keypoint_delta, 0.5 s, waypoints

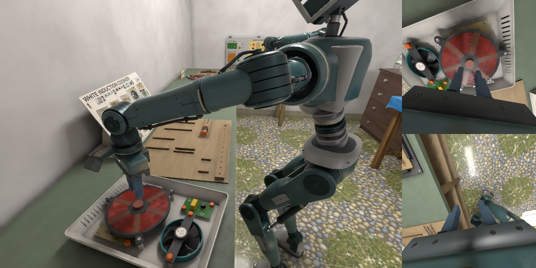R 375 293 1209, -1 100 2, 99 1 -17, 42. L -177 384 409, -1 100 1, -65 -1 76, 27. Base. Camera 1275, 0 47 88, 100 1 0

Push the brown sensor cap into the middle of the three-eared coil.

R500500500 L570433489465499540535500458 B500500500
